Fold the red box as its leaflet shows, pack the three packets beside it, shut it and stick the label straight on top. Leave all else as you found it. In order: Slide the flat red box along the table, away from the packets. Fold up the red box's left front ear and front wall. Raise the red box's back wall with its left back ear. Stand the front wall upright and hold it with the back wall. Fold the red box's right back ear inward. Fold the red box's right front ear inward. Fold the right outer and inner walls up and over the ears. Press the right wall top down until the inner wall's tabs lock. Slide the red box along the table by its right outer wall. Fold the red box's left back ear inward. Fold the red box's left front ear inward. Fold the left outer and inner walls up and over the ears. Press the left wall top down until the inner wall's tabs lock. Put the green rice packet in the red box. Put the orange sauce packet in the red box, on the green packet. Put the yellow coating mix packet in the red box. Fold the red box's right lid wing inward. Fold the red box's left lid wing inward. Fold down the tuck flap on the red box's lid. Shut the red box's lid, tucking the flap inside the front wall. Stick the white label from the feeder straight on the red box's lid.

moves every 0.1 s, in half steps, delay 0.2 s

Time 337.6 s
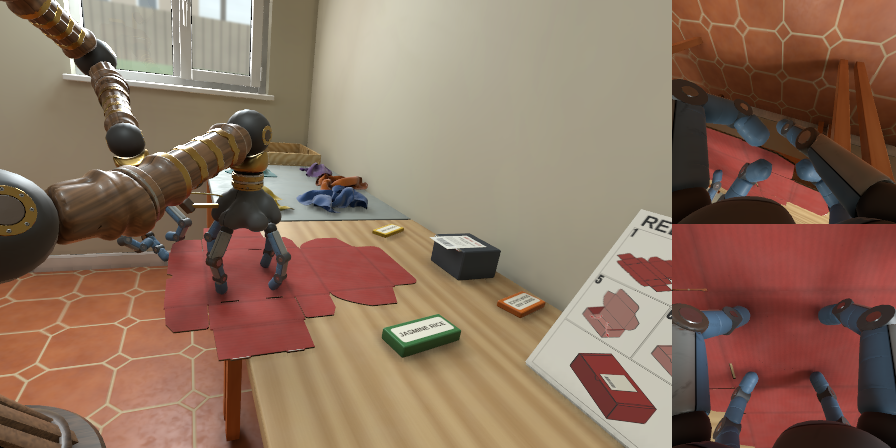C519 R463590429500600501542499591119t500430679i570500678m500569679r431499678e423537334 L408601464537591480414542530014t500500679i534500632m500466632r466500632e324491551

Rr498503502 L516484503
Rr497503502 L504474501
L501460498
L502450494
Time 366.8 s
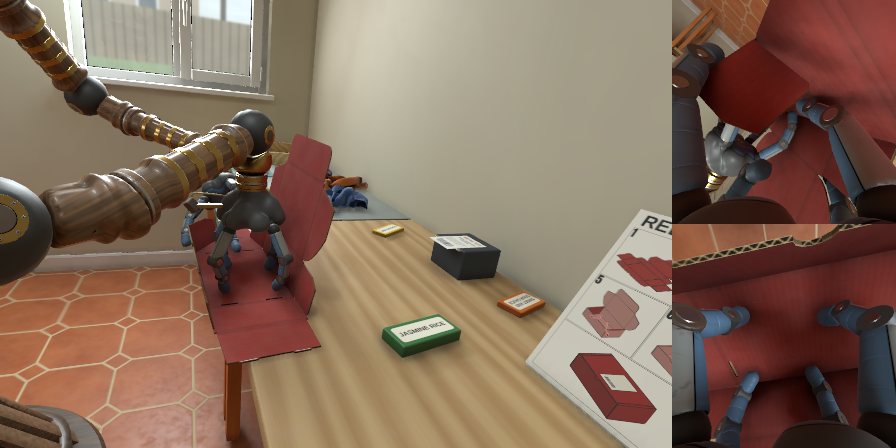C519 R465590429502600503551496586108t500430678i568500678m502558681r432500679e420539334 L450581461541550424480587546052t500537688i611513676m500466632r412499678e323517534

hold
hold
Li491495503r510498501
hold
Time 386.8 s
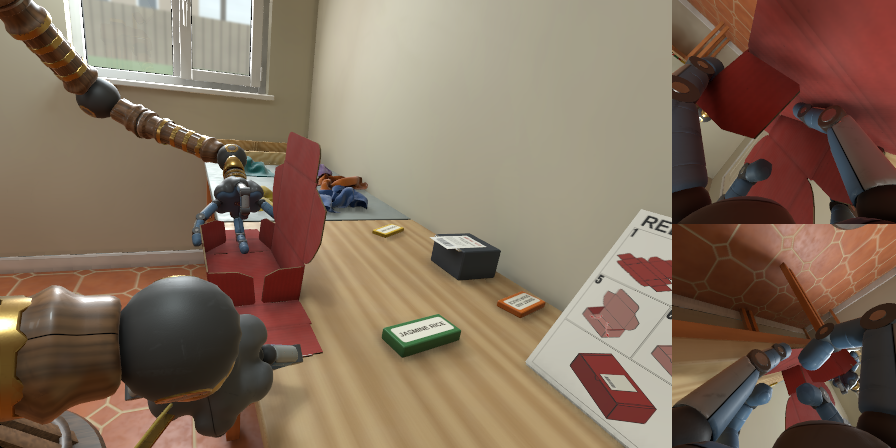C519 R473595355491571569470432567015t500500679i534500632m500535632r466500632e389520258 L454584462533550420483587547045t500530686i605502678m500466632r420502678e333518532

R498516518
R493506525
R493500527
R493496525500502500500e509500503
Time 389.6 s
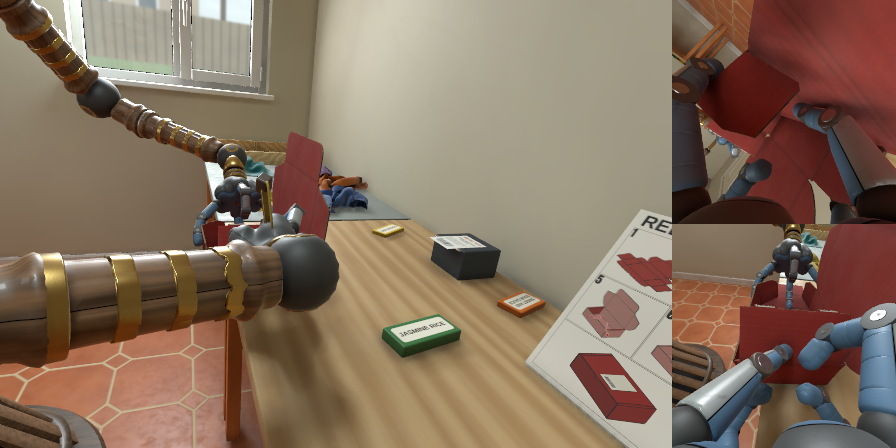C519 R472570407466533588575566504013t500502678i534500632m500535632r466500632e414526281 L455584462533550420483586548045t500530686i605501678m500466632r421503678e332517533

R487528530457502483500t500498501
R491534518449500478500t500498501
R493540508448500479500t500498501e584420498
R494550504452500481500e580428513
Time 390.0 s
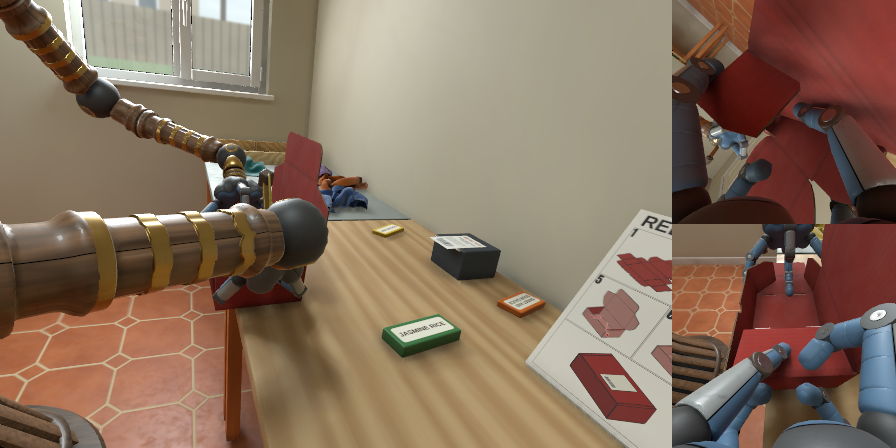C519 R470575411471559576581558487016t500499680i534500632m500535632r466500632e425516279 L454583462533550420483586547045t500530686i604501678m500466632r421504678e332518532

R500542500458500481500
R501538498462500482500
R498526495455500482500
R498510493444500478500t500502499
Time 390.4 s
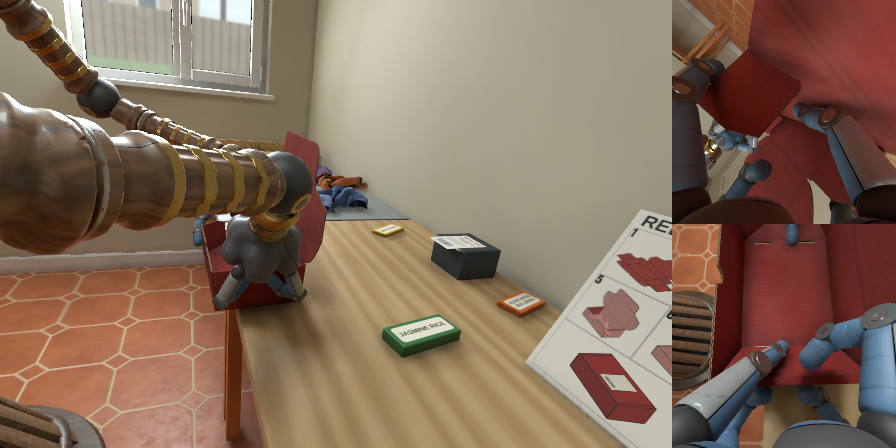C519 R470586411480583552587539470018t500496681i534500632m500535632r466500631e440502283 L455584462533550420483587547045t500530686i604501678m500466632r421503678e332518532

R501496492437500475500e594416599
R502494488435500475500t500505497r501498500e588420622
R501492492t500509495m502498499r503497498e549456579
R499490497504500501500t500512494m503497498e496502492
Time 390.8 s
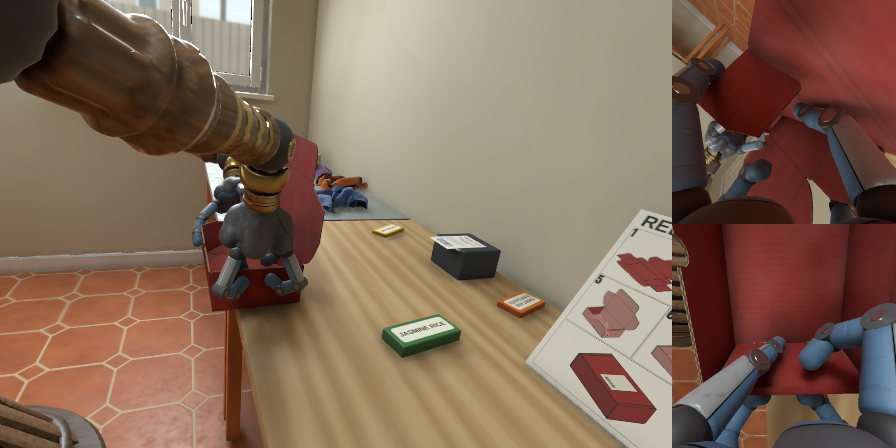C519 R471586409497600509591506460029t500489684i534500632m498537634r462502635e458486302 L454584461532550419483587547044t500530686i604501678m500466632r422502679e333518532

R497498497518500509500t500512493m503496497r504496496
R498512493504498501500t500513493r504496497
R499516496492498497500t500512493r503497497
Rt500513493r503497498
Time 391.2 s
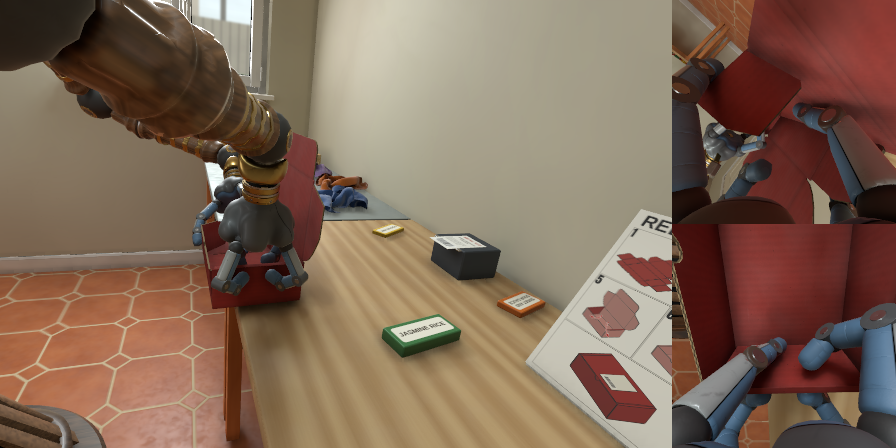C519 R471587408494599515591511461023t500492682i534500632m500535632r464501632e456488299 L454584461533550420483587547045t500530686i604501678m500466632r422503679e332518532

Rt500514493r504497498
Rt500515492m502497499
Rt500516492
R498498499513500505500t500516491
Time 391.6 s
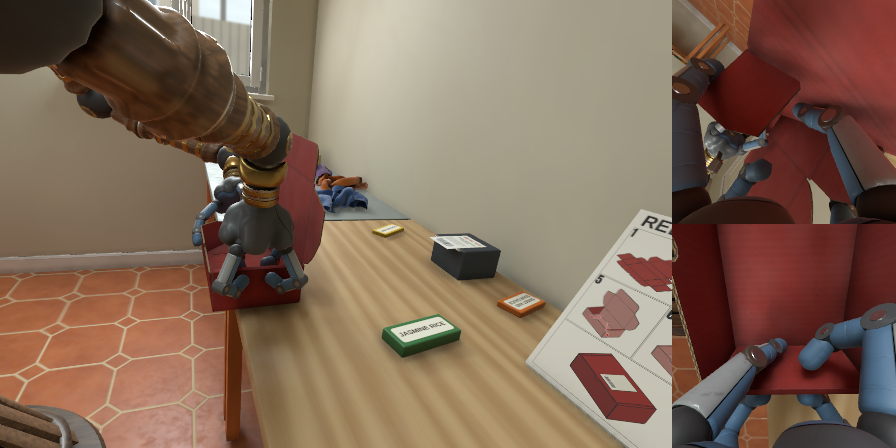C519 R471588408494599514591511461023t500493682i534500632m500535632r465501632e457488300 L454584461533550420483587547045t500530686i604500678m500466632r422502679e333518532

R499486502539500516500t500517490m501497500
R499474502550500520500t500519489r503497499e438546419
R501464498545500516500e444538436
R503460499525500507500t500512493m499501501e470514464
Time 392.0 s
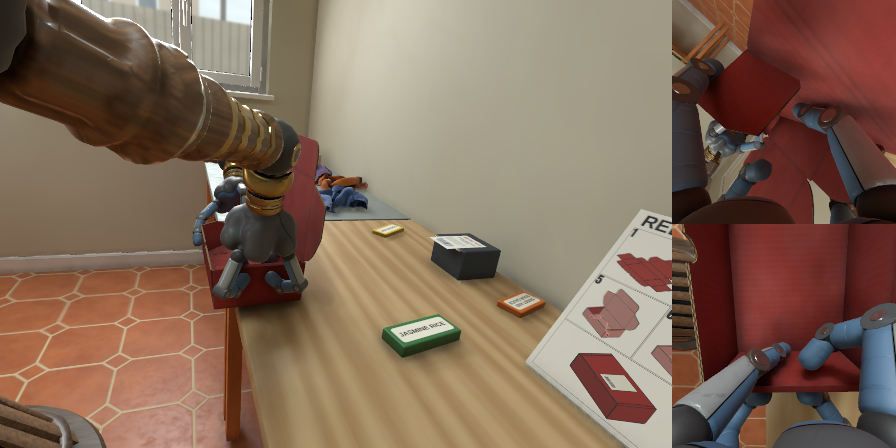C519 R470584410483590541589532467007t500506675i534500632m501532631r468498630e448494288 L455583462533550420483587547045t500530686i604500678m500466632r422503678e332518532

R502462501501500498500t500508495m499502501r500500501e510480497
R499474502474500489500t500503498r499501501
R497494503450500480500t500500499r498502502
R497506503437500475500t500499500r497502501e569464616
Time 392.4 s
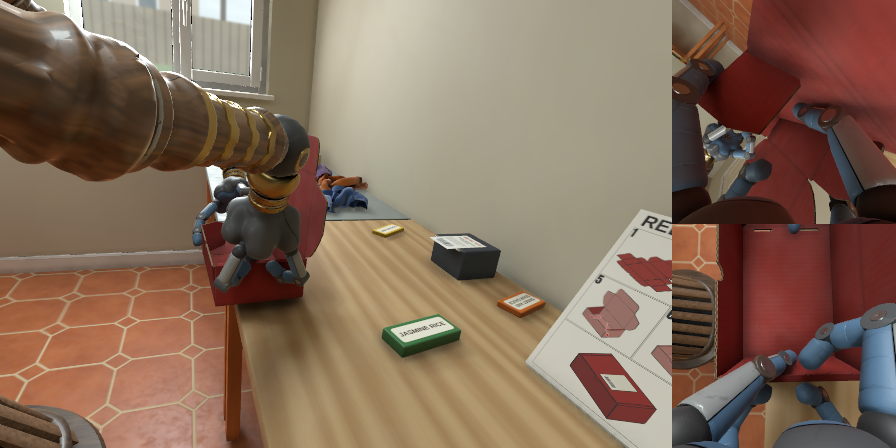C519 R471578410486593534590526465004t500510673i534500632m500534632r468498631e449491286 L455583461533550420483587547045t500530686i604500678m500466632r422502679e332518532

R499512504435500473500t500499500e553492633
R497516501439500474500e544488639
R501516498447500477500t500499500e536480632
R499516496455500482500t500500501e523486614
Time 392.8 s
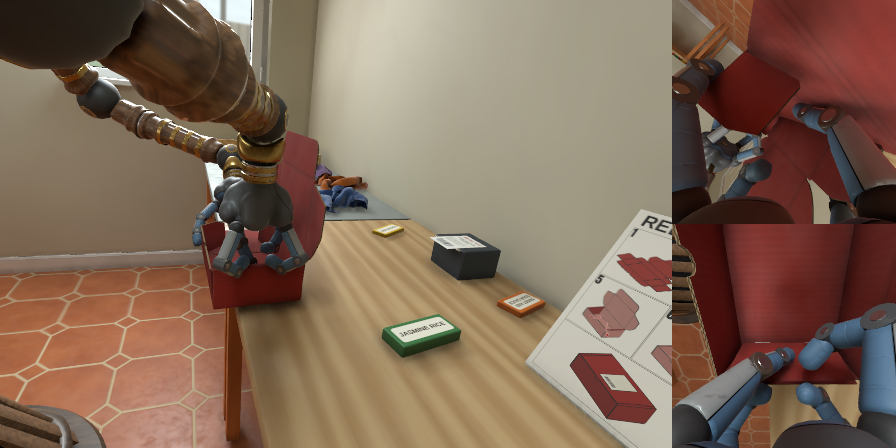C519 R471581409503600494592495461009t500506675i534500632m500534632r466500632e461485313 L455584461533550420483587547044t500530686i604500678m500466632r422502679e332518532

R501516492467500486500t500501500e512494587
R502518488478500490500t500499501e504500561
R500518487489500496500t500501499
R502518488t500500499
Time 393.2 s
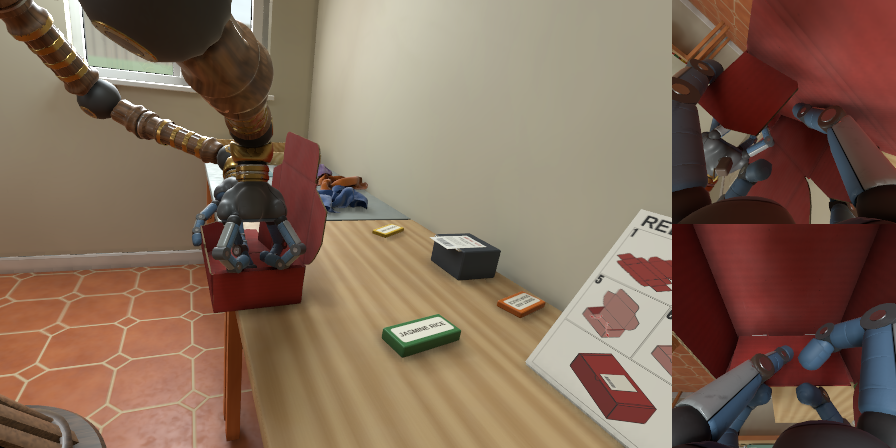C519 R472584409514593467590474465011t500503677i534500632m500534632r465500632e465483332 L454584461533550420483587547044t500530686i604498678m500466632r422502679e333518532

R500520489t500499500
R500524489t500499500r501499502
R500526489
R499528491
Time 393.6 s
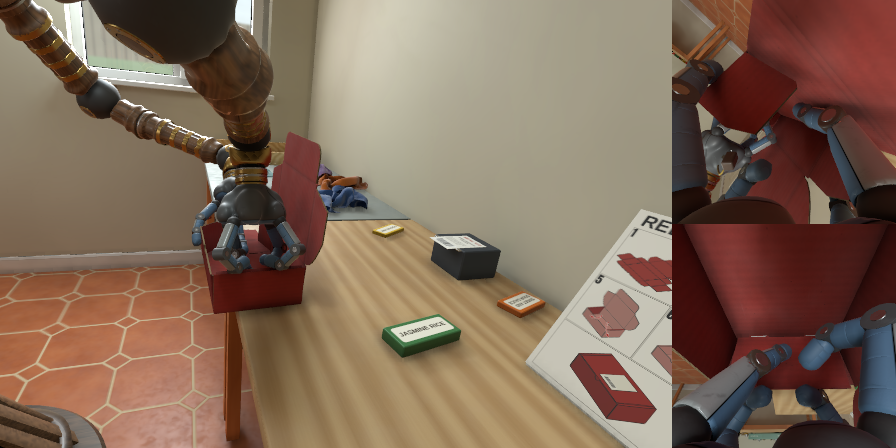C519 R472584408515593466590473465014t500500678i534500632m499534630r465501630e465483334 L454584461533550420483587547045t500530686i604498678m500466632r422502679e333518532

Rt500501500m502500503r501498503
R500528489r502497503
hold
Rm503499504r502496504
Rt500499500
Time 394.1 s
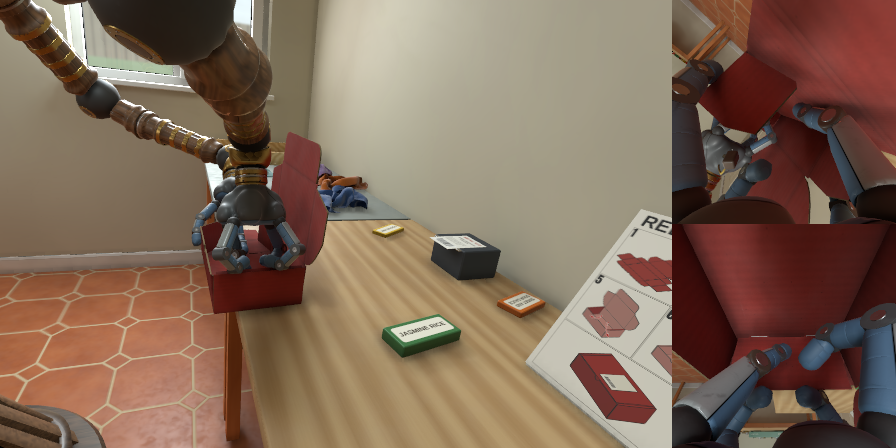C519 R472584408515593466590473465014t500500678i534500632m499534630r465501630e465483335 L454584461533550420483587547044t500530686i604498678m500466632r422502679e333518532

Rr503496504
R500526489505500504500m504500505r503496505
R500516489511500506500m504500505r503495505
R502506488516498508500t500501500
R502498488520498509500m503501505r502496505
R501494490516498508500m502502504r500498505
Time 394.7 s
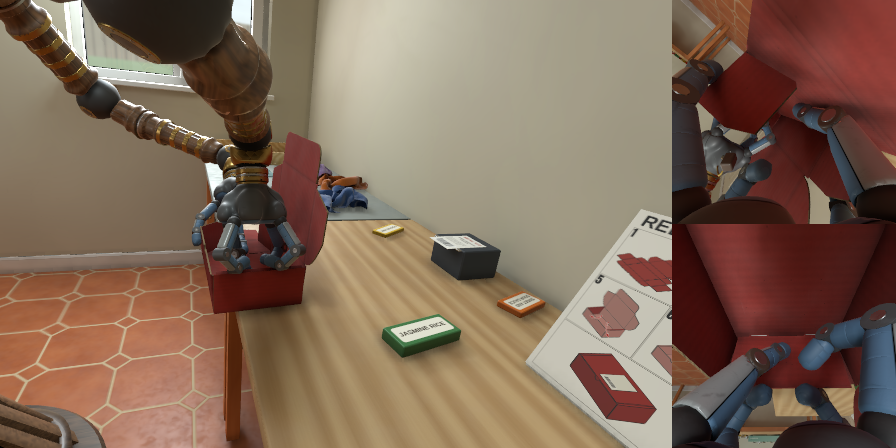C519 R472584408513595470591477465015t500498679i534500632m501533632r468498631e465483330 L454584461533550420483587547044t500530686i604498678m500466632r422502679e333518532

R499498491511498504500t500504498
R498500493506500502500m500502502r499500503
Rt500506497m498501498
Rt500507497m498500497r499501501
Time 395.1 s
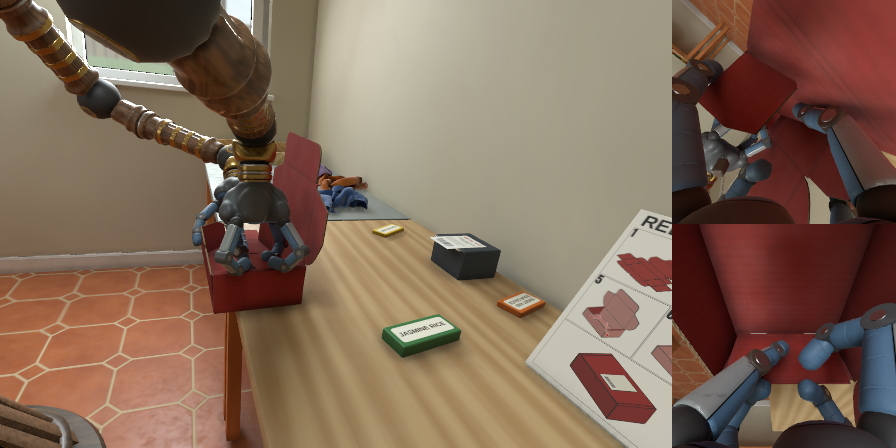C519 R472583408510597477592482464018t500496681i534500632m503535636r468496635e464483324 L455584461532550420483587547044t500530686i604499678m500466632r422502679e333518532

R498504493498500499500t500507496m498499496r498501500
R499508491492500497500t500506497r498502500e503494520
R500512487487500495500t500508495r497502499
R503516486483500494500t500505497r497502501
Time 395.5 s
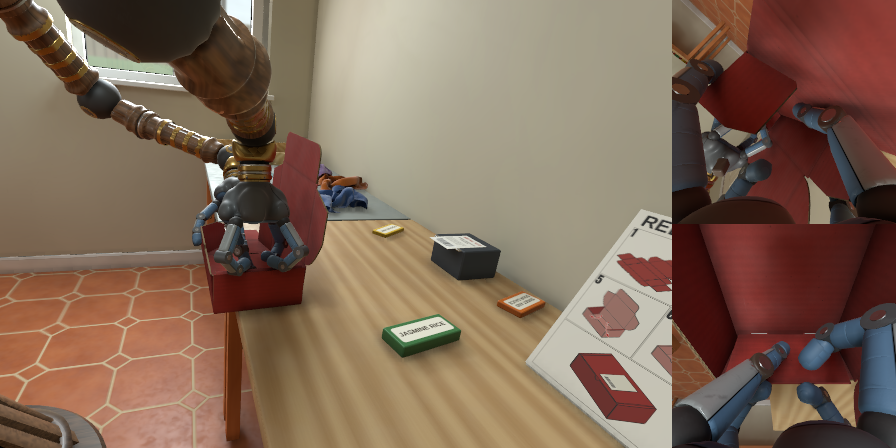C519 R472583407511596474591480464016t500498680i534500632m501534632r467498634e465483326 L455584461533550419483587547045t500530686i604499678m500466632r422502679e333518532

R501518485486500493500t500505497r498502500
R501520485t500504497r499501500
R500522487
R500524489t500503498m500500501r501498500
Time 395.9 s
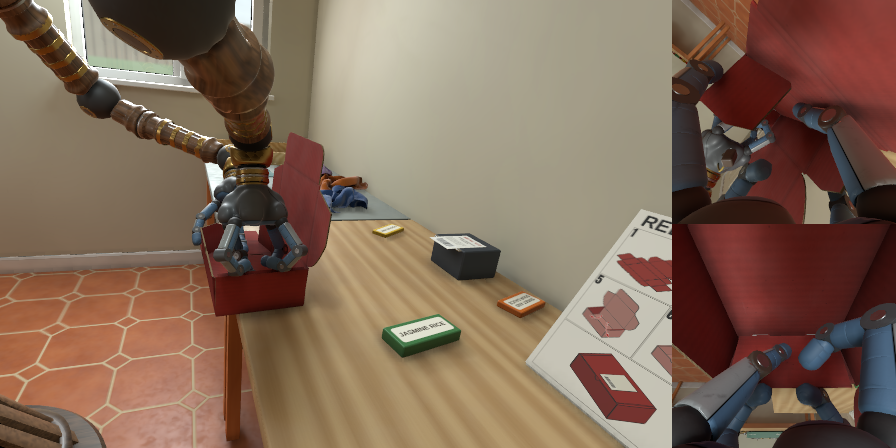C519 R473584406515592465590473467013t500501678i534500632m500534631r464502633e465482333 L454584462533550419483587547045t500530686i604499678m500466632r423502679e333518532

R498526493 Li499502501r489495500
R496530492r502497502 Li499503501r485492499
R496532492m502500503 Li498504501r485490498
Rt500502499m502499503 Lr495498499
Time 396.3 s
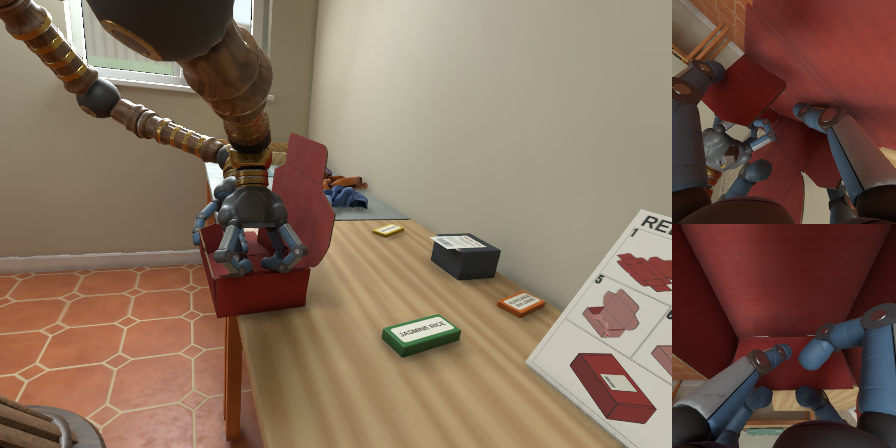C519 R473585406516592464590472467014t500502678i534500632m499535630r463503631e465483334 L454583462532550420483587547045t500530686i603500679m500466632r417499679e333518532

Rr503496503 Li496501500r503503501
Rt500501500m503498503r503495503 Li497497500r507505501
Rm503498504r504495503 Li498495499r506504501
Rt500500501m504498504r504494504 Li498493499
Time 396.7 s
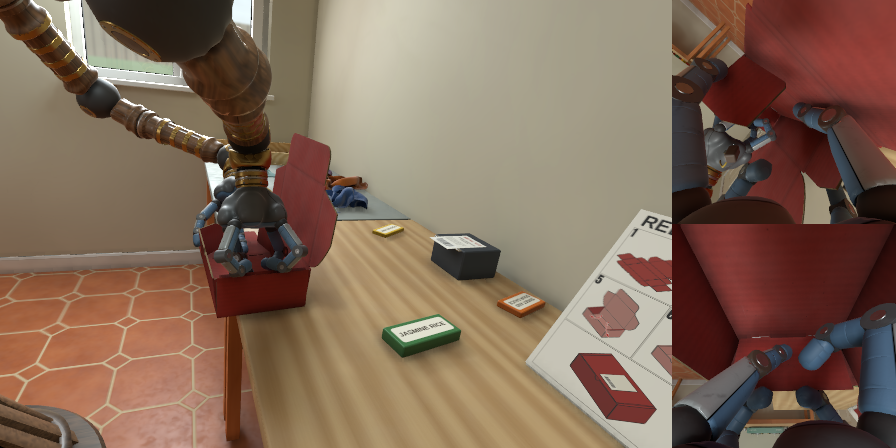C519 R473585406516592464590471467014t500502678i534500632m498535630r463503631e465483334 L454583462532550420483587547045t500530686i602503679m500466632r414498679e333518532

R497532490m504498504r505494504 Li499492500
Rm504498505r505493504 Li500493501
Rt500505497r506492503 Li499495502
R497530490506500506500t500498500m505498505r506492503 Li497499503
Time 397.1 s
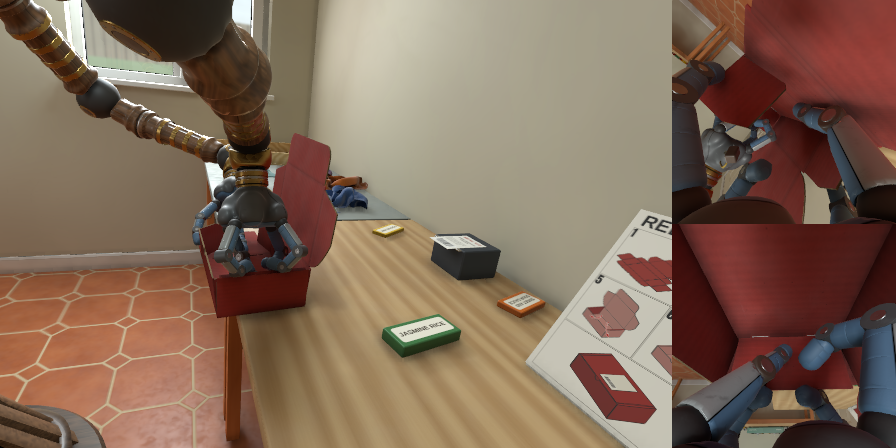C519 R473585406516592464590471467013t500502678i534500632m499534631r464503632e465483334 L454584462532550420483587547045t500530686i603497678m500466632r417500679e333518532

R500520489514498509500t500504497m505499505r506492503
R503510486520498509500t500501499r506492502
R503502486522498510500t500500499r505493502e495500437
R504498489520500509500t500501499e496498446
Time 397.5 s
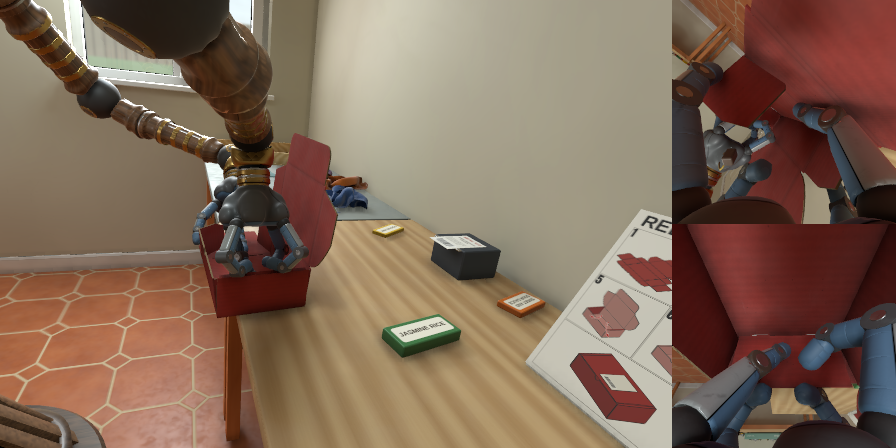C519 R474584405514594470591476467012t500499679i534500632m501531632r467498632e465483328 L454584462532550419483587547045t500530686i604496680m500466632r417500679e333518532

Rm501502503r502496502
R498504493t500503499m501502503r502498501
Rm500502500r502499501
Rt500505498m500503500r501501501
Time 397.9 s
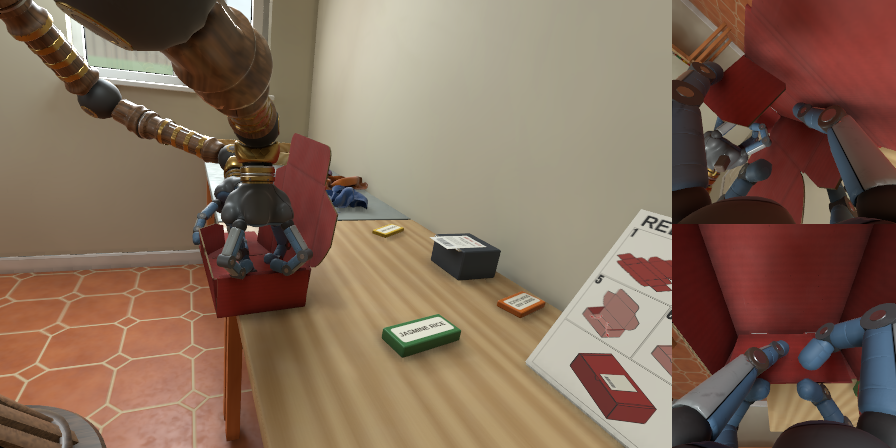C519 R474583405510597478592482466017t500496681i534500632m504533635r470494633e465482321 L454583462532550419483587547045t500530686i604496680m500466632r417500679e333518533

R498508495500500500500t500507496m499503499r499501502
R499512491491500497500t500507496m497501498r498502502
R501516490484500492500t500507496m497500497r499502501
R501518490480500491500t500507496r499502501 Li501505498
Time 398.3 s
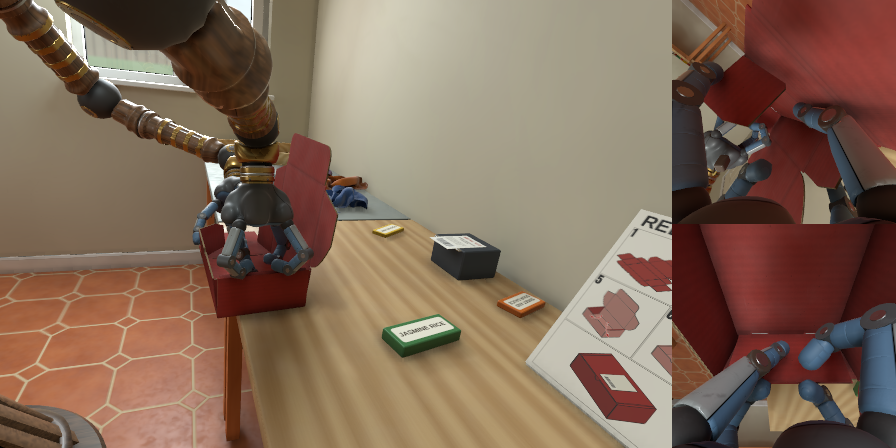C519 R474583404511596474592480466018t500497680i534500632m502535635r469495633e465482324 L454583462532550419483587547045t500531686i603496680m500466632r417500679e333518532

R502520488482500491500r498503500 Li505509496
R502522488t500506496r498503500 Li502505498
R502524488 Li500500499
Rm500499500r499500501 Li498497501
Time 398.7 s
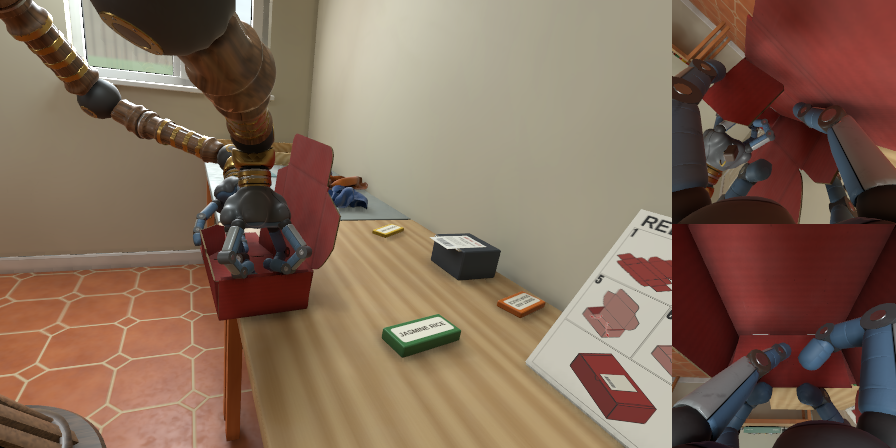C519 R475584404516591463591471469014t500501678i534500632m500535632r466501632e465482332 L454583462532550419483587547045t500530686i605503678m500466632r417500679e333518532

Rt500505497 Li498498501
R501500498500500500500m500498501r500498502 L501500498500500500500
hold
hold
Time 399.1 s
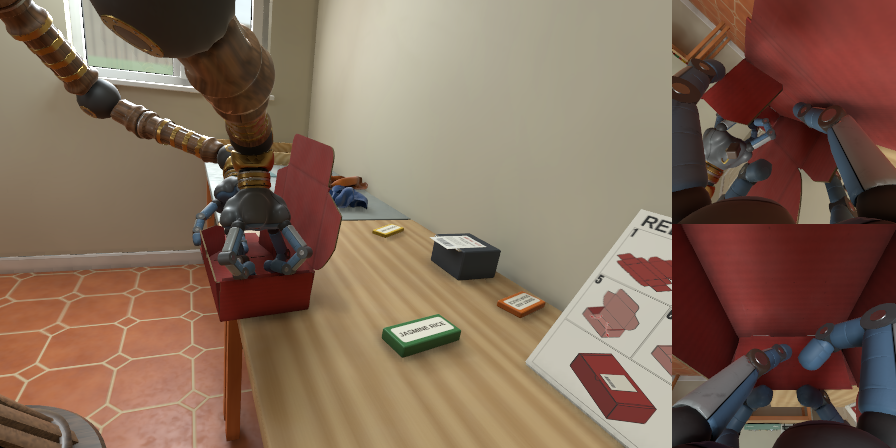C519 R475584404517591462591470470013t500503677i534500632m500535632r465501632e465482333 L454583462533550419483587547045t500531686i603500679m500466632r417500679e333518532

Rt500502499
hold
R496510494504500501500t500501500m501500500r501499500
R496522492t500500501 L498500499
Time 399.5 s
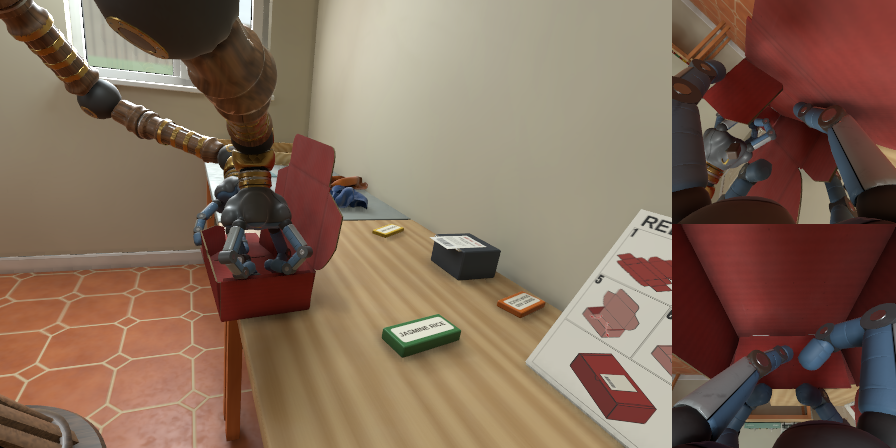C519 R475584404517591462590470470010t500504676i534500632m500534632r465501632e465482333 L455583461533549419483587546046t500531686i602500679m500466632r417500679e333518532

R495530490503500503500t500498501
R495534490t500497502r501498501
R497534490t500499501m501498502r502497502
Rt500496502
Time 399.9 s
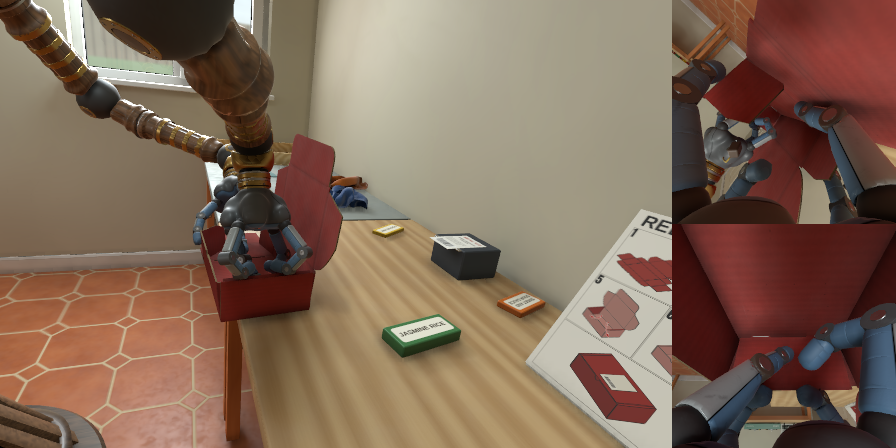C519 R475585403517591462590470470012t500504677i534500632m499536630r465502630e465483333 L454583462533549419483587546047t500532687i602500679m500466632r417500679e333518532

R496532492t500498501m502497502
Rt500493503m502497503r503496503
Rt500497502r504496503
Rt500498501m502497503
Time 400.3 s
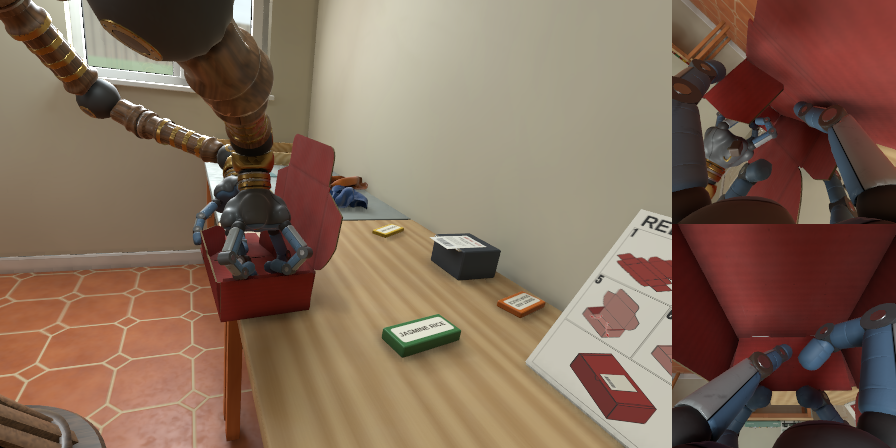C519 R475585403518590461590469470016t500499679i534500632m499535630r464501630e465483334 L454583462533550419483587547047t500532687i602500679m500466632r417500679e333518532

Rm502497504r505496503
R494526492513500507500t500499500
R500516489522500510500t500500499r505496504
R503506486527498514500t500501499m502497505r505496504e494500426
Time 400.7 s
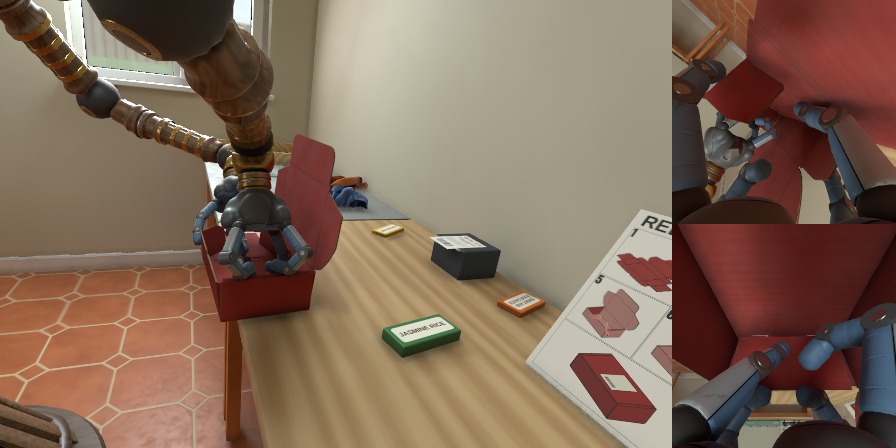C519 R475584403517591462591470470016t500498680i534500632m500534630r465500631e465483333 L454583462533550419483587547046t500532686i602500679m500466632r417500679e333518532

R504500482527498514500t500502499m501499505
R505498485522500510500r501499504
Rr501500503
Rt500503498m500501502
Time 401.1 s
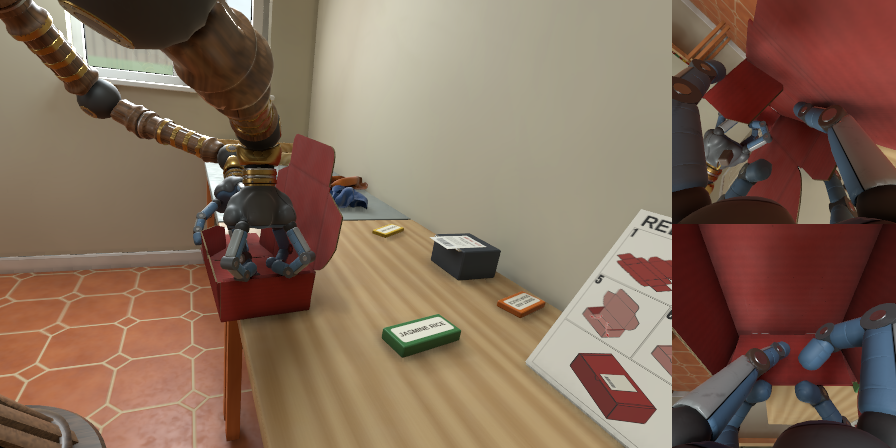C519 R476583402510597476593482467014t500497680i534500632m501531634r470496633e464482320 L455583462532550419483587547046t500531686i602500679m500466632r417500679e333518532

Rt500504498r500501502
Rt500505498m499501502
R498506493499500497500t500505498m499502502r499502502
R501512492487500493500t500506497m499502501r498503502
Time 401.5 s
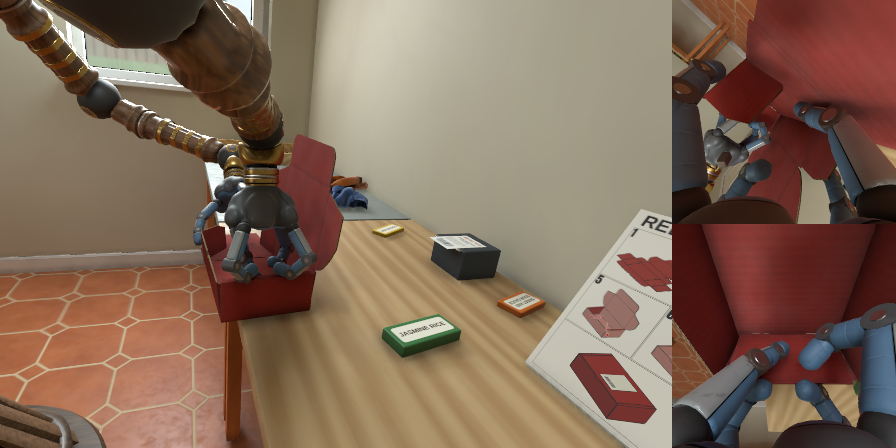C519 R476583402510597478593483466014t500497680i534500632m501532635r470497633e464482318 L455583462533549419483587546046t500532686i602500679m500466632r417500679e333518532

R501516490480500491500t500504498m499503501r498503501
R502518488478500490500r497503501
R502520488481500493500t500503498m500502499r497501501
R501522490r496500501e501504528
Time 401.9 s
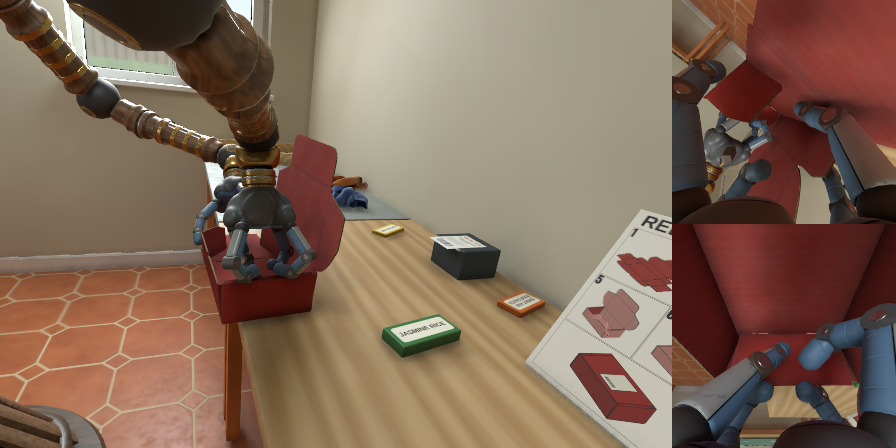C519 R477584401516592464591472470016t500500679i534500632m499535635r467502634e465482327 L454583462533549419483587546047t500532687i602500679m500466632r417500679e333518532

R499524491m501500498r497499500
R499526491t500503498m502499498r498498500
R499530491m503498499
R499532491r500497501
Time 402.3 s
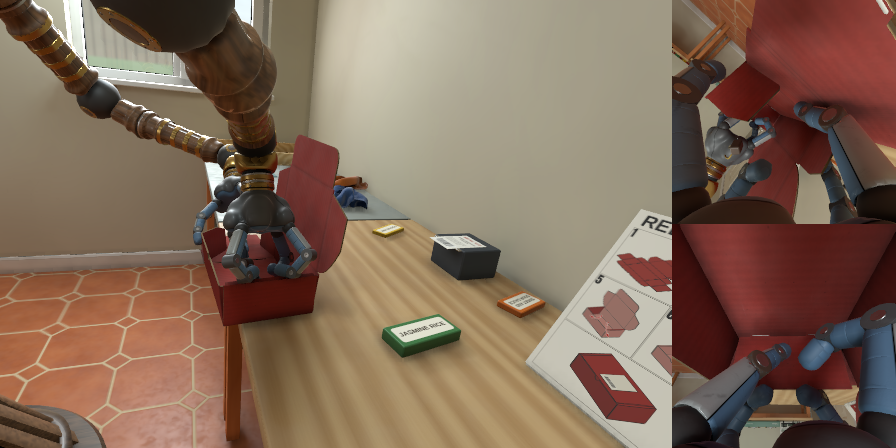C519 R477585400517590461591470470017t500500679i534500632m497537631r464503631e465481331 L454583462533549419483587546047t500532687i602500679m500466632r417500679e333518532

R497534490502498501500r501496502
hold
Rm505496502
Rm505496502r502495503
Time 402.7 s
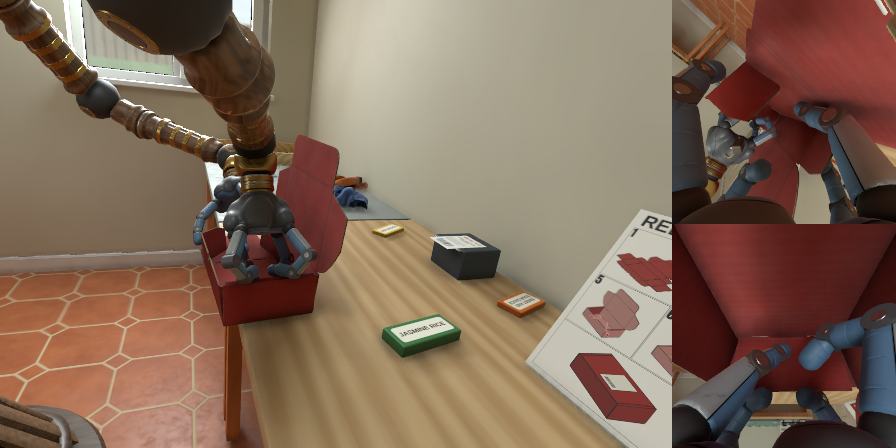C519 R477585401518590460590469471018t500500678i534500632m497538631r463503630e465482332 L454583462533549419483587546047t500532687i602500679m500466632r417500679e333518532

Rm506496502
Rm506495502r503494504
Rm506495502r503493504
R497524490508500507500m506495502r504493504
R496512492519498511500m505494503r504492504
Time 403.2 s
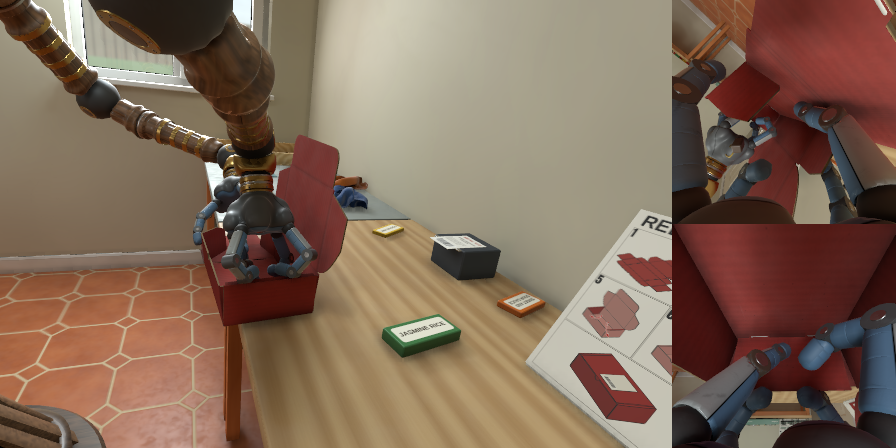C519 R478585401519590460590468471017t500499679i534500632m499536630r463503631e465482332 L454583462533549419483587546047t500532687i602500679m500466632r417500679e333518532

R495500496529498514500r505492503
R496490499534498518500m503496504r504494503e489502418
R497486497541498521500e486490402
R499482491551500524500t500499501r501497502e470500375
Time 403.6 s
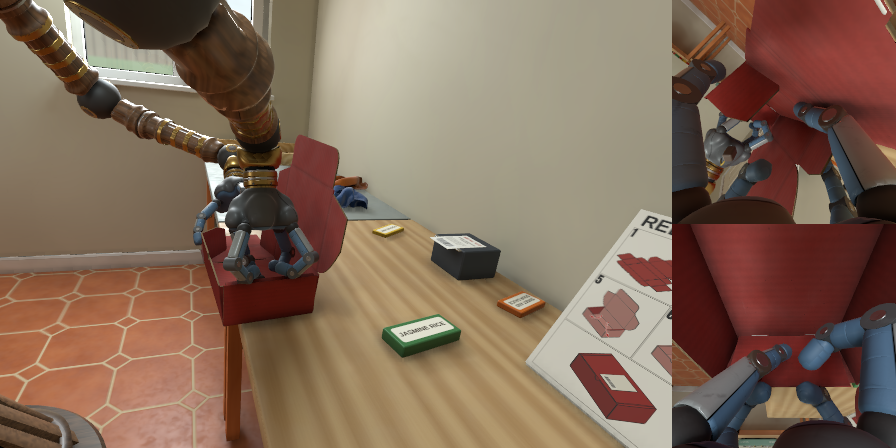C519 R478583401511596476593481468009t500502677i534500632m503531632r468497634e464481319 L455583462532550420483587547046t500531686i602500679m500466632r417500679e333518533

R501480485560500528500t500498502m501499501r500500502e446526358
R503480484564500529500t500497501m497503499r498504498e428548362
R505482485566500530500m496504498r497506497e414566383
R505488487565500532500t500499500e407580408
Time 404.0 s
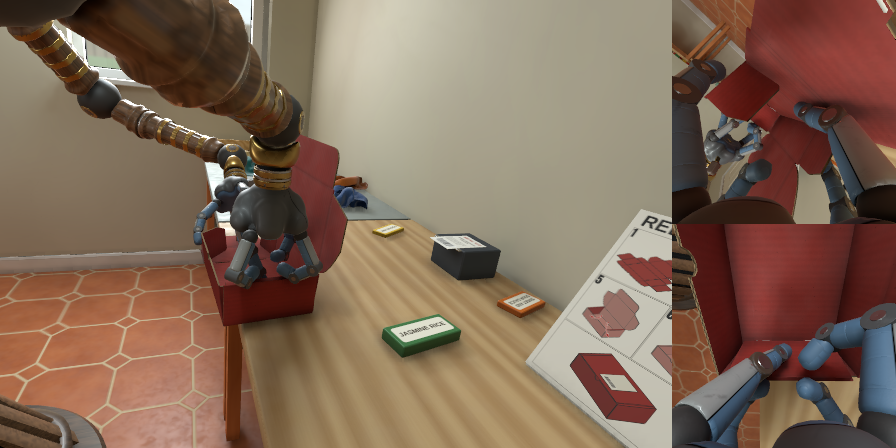C519 R477579400489597521593517468010t500501679i534500632m503531634r468497634e455485292 L455583462533550420483587547047t500532687i602500679m500466632r417500679e332518533

R506498489555502524500m498503499e420578444
R503518497533502514500
R499532502
R498534506497500497500
